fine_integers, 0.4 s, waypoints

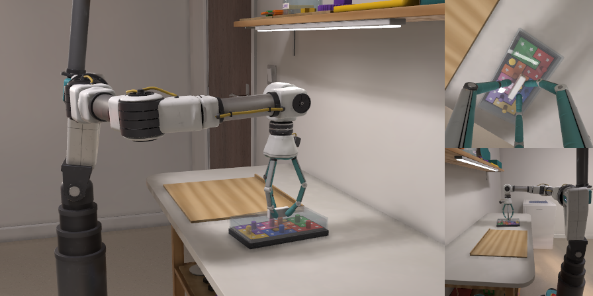R 551 -452 65, -1 1 -100, 28 -96 -1, 32, tips 0 -26 199, 18 11 199, -18 11 198. Camera 202 -1790 506, 15 97 -19, 99 -15 -1
55149,-45159,6500,-31035,-4471,66,3230,0,-2620,19870,1766,1103,19875,-1750,1092,19837

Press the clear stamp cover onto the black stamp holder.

55012,-45161,9451,-31035,-4473,68,3845,0,-2673,19880,2317,1320,19923,-2298,1353,19895
